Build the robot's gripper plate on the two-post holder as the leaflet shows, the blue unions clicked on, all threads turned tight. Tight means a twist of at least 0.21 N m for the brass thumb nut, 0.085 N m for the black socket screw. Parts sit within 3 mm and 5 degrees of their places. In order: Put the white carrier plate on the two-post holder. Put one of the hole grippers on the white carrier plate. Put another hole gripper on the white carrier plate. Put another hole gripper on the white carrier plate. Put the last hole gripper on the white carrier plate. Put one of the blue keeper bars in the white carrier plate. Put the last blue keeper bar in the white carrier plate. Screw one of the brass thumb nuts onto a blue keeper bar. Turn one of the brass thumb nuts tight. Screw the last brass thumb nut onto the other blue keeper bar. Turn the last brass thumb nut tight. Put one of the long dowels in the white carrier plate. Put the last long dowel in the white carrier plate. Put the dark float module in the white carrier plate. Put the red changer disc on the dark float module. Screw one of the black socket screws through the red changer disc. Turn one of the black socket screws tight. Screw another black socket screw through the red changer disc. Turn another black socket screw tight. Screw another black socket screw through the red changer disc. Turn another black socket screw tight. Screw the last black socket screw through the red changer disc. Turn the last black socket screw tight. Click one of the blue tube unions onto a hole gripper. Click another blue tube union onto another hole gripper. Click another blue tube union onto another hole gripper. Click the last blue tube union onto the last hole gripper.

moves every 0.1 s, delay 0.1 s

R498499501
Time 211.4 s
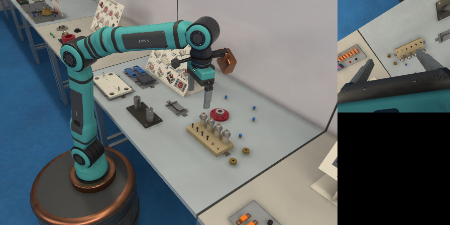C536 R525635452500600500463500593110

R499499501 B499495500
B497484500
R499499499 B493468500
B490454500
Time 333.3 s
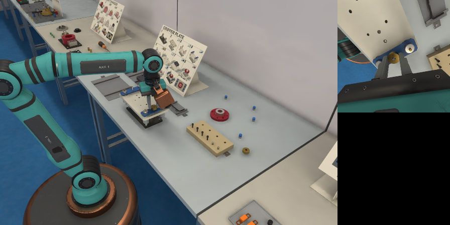C536 R482686511500600500597500523027

hold
hold
hold
R498499499500522500500
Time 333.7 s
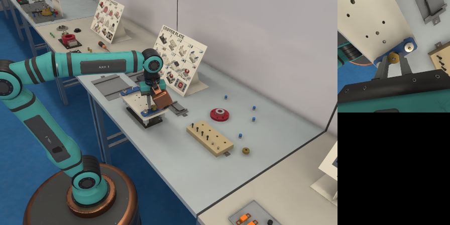C536 R482686511500600500598500521027

R498499499500538500500
R498499499500539500500
hold
hold
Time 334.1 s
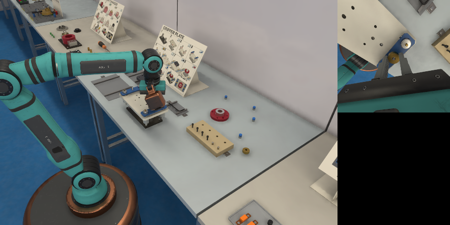C536 R482686511501600500599499489027

R498499499500506501500
hold
hold
R499499500500500500500
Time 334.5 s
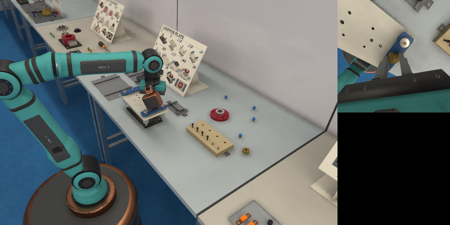C536 R482686511501600500599499485027

hold
hold
hold
R499499500500500500511
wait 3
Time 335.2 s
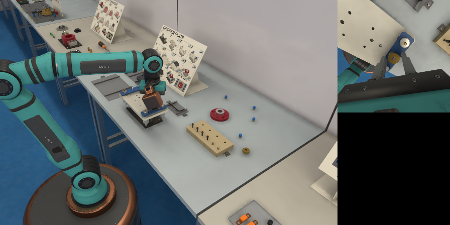C536 R482686511501600500599499486038

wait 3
R499492499
R499484498500498500500
R509479494500490500500
R521479488500480500500
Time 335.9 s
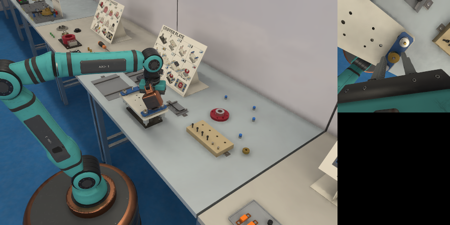C536 R482685511501600500599499486038

R539486481500468500500
R553493475500459500506
R562501470500453500500
R566506468500450500500
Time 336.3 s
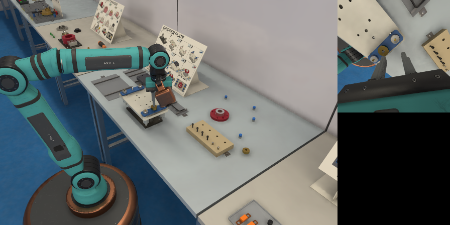C536 R493680505500600500598500519044

R568510467500449499500
R568512467500448499500
R568514467499448499500
R568515467499448499500
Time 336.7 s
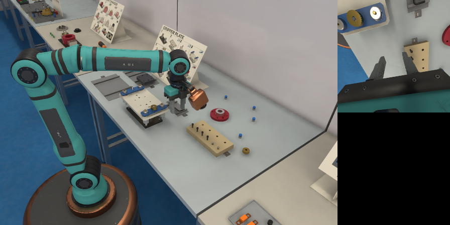C536 R514682495499600501575500567044

R567516467499448499500
R567516467500448499500
R567516468500448499500
R567517468500448499500
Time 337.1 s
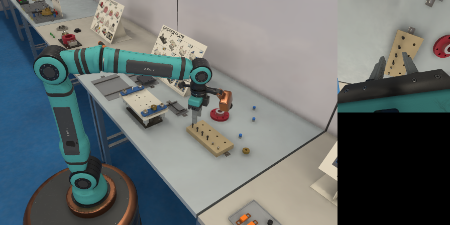C536 R535687485499600500529500596044

R567517468500448499500
R567518468500448499500
R567519468500448499500
R566520469500448499500
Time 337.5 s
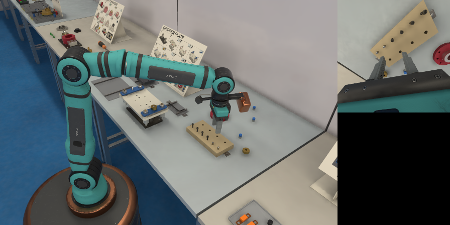C536 R555693476500600500474500597044

R563521470500450499500
R559522473500453499500
R548521478499460500500
R535519484499469500500
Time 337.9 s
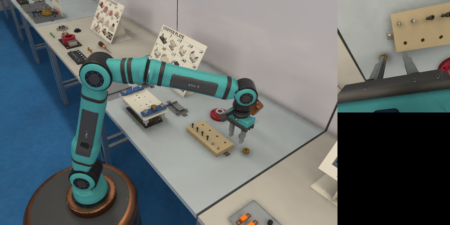C536 R575700467500600501429499571044

R520513491499480500500
R509507495500489499500
hold
hold
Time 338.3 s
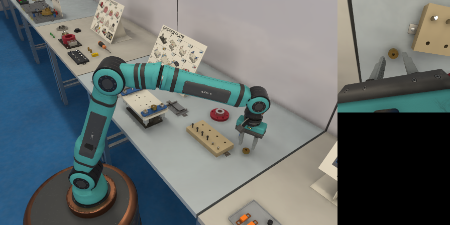C536 R582704463500600500415500553044

hold
R499499501
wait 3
R499498502
hold
hold
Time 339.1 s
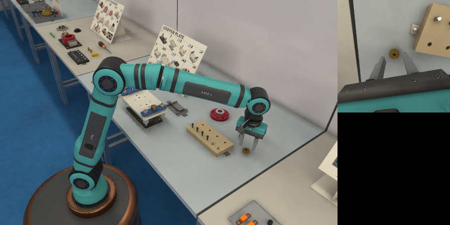C536 R582704463500600500415500553044

hold
R499506501
R499513502
R499519502
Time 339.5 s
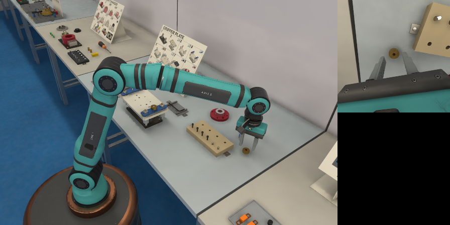C536 R582706464500600500415500553044

R499520501
R498514501
R498508500
hold
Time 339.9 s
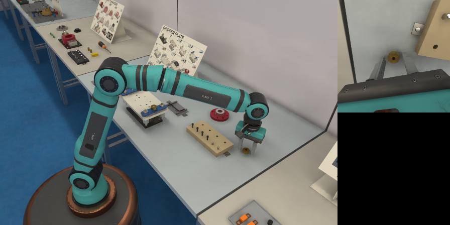C536 R582711464500600500415500553044

R499499500500500500460
R499498501500500500460
R499498501500500500460
hold
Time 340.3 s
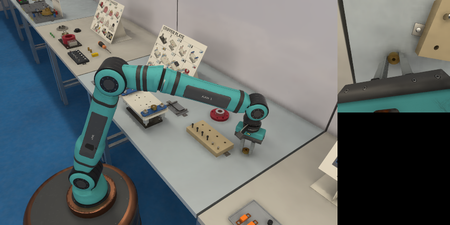C536 R582712464500600500415500553028

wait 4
R498489501500497500500
R495478503500493500500
R485465510500485500500
R472457519500478500500
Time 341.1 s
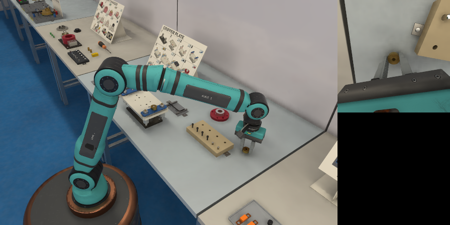C536 R581708464500600500413500549028

R458457528500471500500
R449461535500467500500
R443467539500465500500
R440472541500464500500
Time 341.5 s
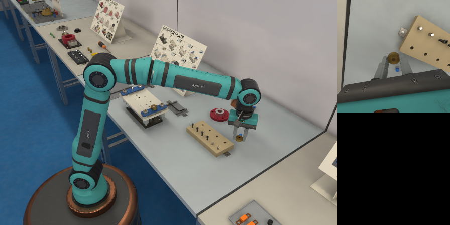C536 R572697471500600500404500526028

R437476542500464500500
R436479543500464501500
R436482544500464501500
R436484544500464501500
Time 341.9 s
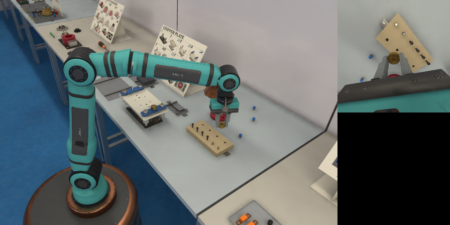C536 R551689485501600500401501484028

R436485544500464501500
R435485544500464500500
R435485544500464501500
R435485544501464501500
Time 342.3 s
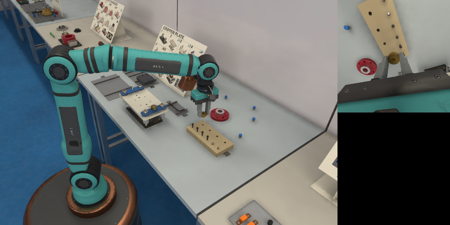C536 R533685498501600499414500448028

R435485544501464501500
R435485544501464501500
R435485544500464500500
R435485544500464500500
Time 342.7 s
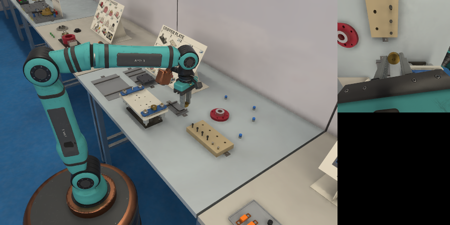C536 R513680512500600500440500420028

R436485543500464500500
R436486543501464501500
R436487543501464501500
R436487544501464501500
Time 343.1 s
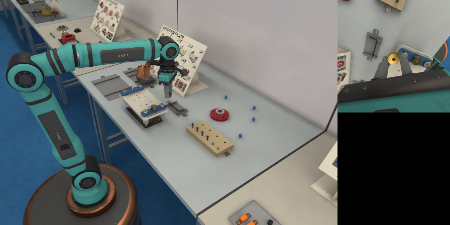C536 R494676525501600500474500404028

R435489544500464501500
R435490544500464501500
R434494544500464501500
R435498543501464501500
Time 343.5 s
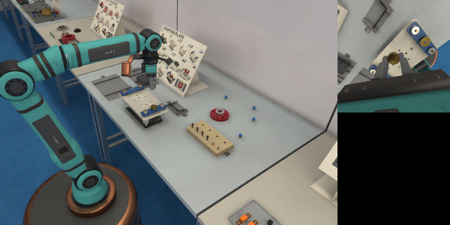C536 R475673539501600499511499401028

R438507541501465501500
R445515537501467501500
R458521528500473501500
R473522518500479501500
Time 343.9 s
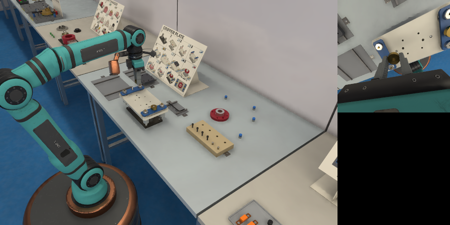C536 R457675551501600500546499411028

R485517509
R493510504
R497504501501497500500
hold
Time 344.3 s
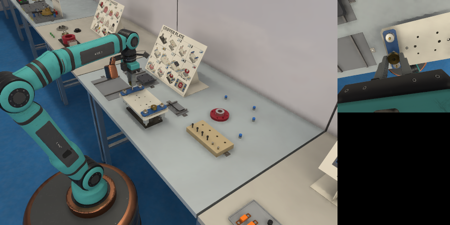C536 R452681554500600500558500418028

hold
R499499500500500500500
hold
hold
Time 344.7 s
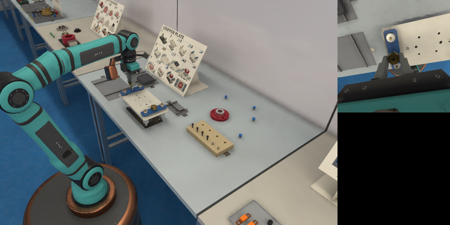C536 R452681554500600500558500419028

hold
R500500499
R500502499
R500505499
R499506499
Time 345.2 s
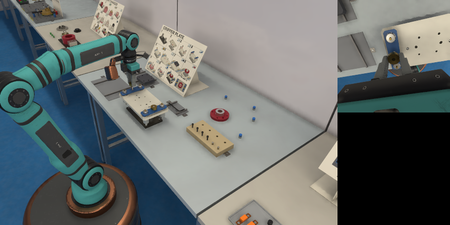C536 R453681554500600500558500419028

R499507499
R499507499
R499507500
R499507500
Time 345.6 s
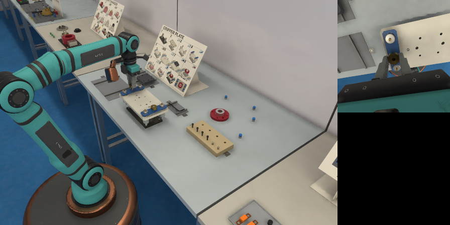C536 R453684554500600500558500419027

R499507500
hold
hold
R499499500
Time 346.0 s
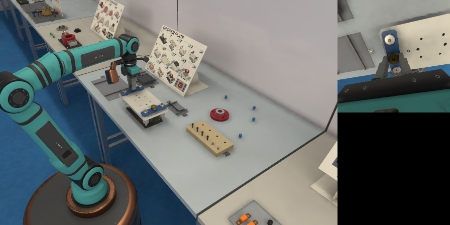C536 R453686554500600500558500419027

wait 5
R499499500500514500500
R499499500500529500500
R499499500500548500500
R499499500500561500500
R499499500500570500500
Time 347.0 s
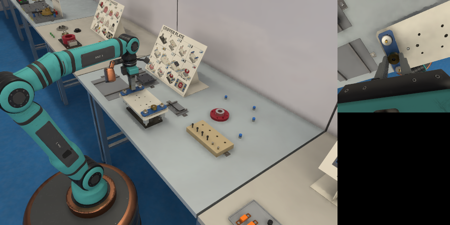C536 R453686554500600500531500405027

R499499500500575500500
R499499500500577500500
R499499500500577500500
R499499500500577500500
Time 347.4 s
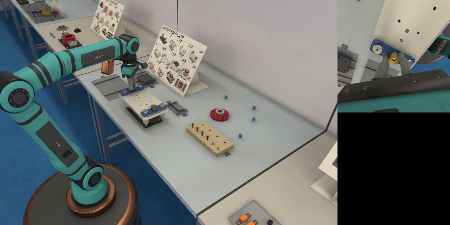C536 R453686554500600500455500411027

R499499500500577500500
R499499500500577499500
R499499500500577499500
R499499500500577499500
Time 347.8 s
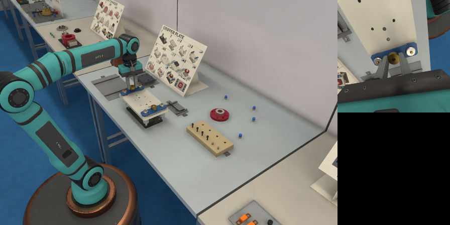C536 R453686554500600500404500471027

R499499500500577500500
R499499500500577500500
R499499500500577499500
R499499500500577499500
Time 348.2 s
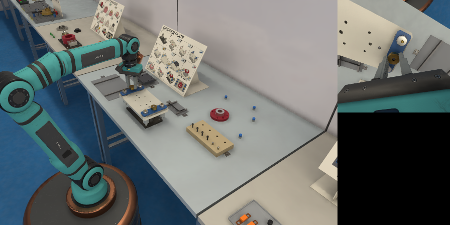C536 R453686554500600500413500550027

R499499500500578499500
R499499500500578500500
R499499500500578500500
R499499500500577500500
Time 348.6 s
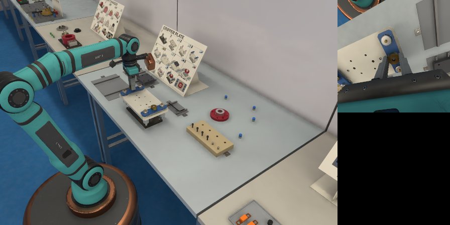C536 R453686554500600500477500597027

R499499500500577500500
R499499500500577500500
R499499500500577500500
R499499500500577500500
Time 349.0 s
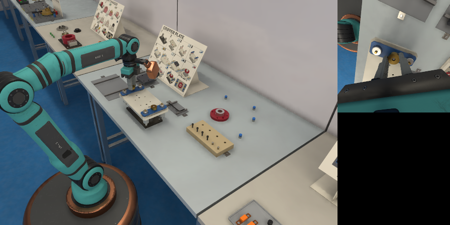C536 R453686554500600500555500583027

R499499500500577500500
R499499500500577500500
R499499500500576500500
R499499500500568500500
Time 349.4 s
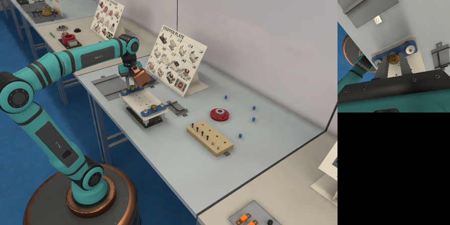C536 R453686554500600500599500517027

R499499500500557500500
R499499500500539500500
hold
hold
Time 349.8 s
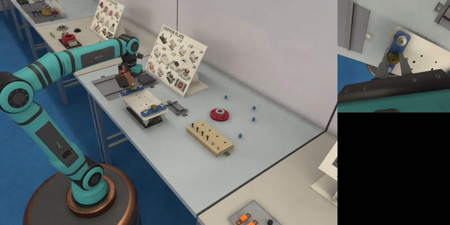C536 R453686554500600500592500460027

hold
hold
hold
R499499500500486500511
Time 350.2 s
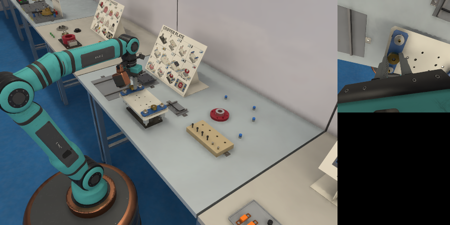C536 R453686554500600500590500456027

R499499500500471500500
R499499500500451500500
R499499500500437500500
R499499500500428500500
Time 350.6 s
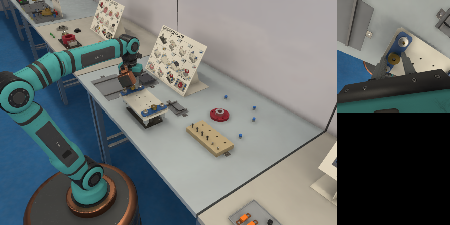C536 R453686554500600500600500495038

R499499500500424500500
R499499499500422500500
R499499499500421499500
R499499499500421499500
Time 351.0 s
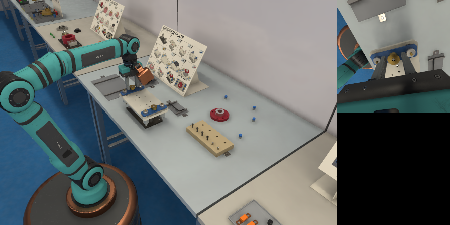C536 R453686554500600500573500569038

R499499499500421499500
R499499500500421500500
R499499500500421500500
R499499500500421500500
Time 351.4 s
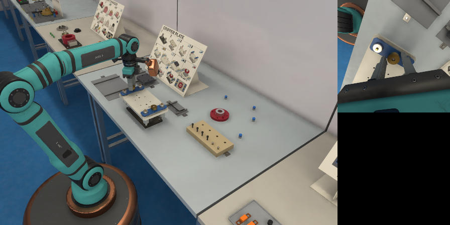C536 R453686554500600499498501600038

R499499499501421500500
R499499499501421500500
R499499499500421500500
R499499499500422500500
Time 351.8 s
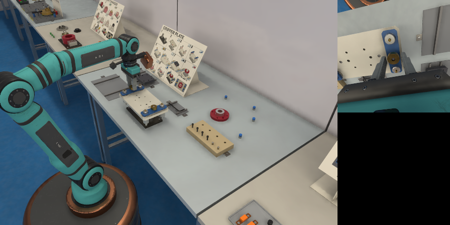C536 R452686554500600500424500566038

R499499500500422500500
R499499500500422501500
R499498500500421500500
R500498499500421500500
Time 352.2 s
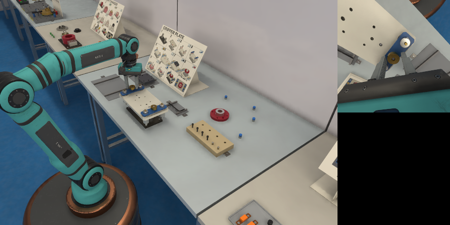C536 R452686554500600500400500499038

R499499499500421500500
R499499499500421500500
R499499500499421500500
R499499500499421500500
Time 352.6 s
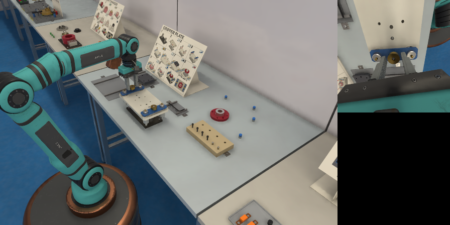C536 R452686554501600500442501419038

R500499500499423500500
R500499500499431500500
R499499499500444500487
R499499499500475500500
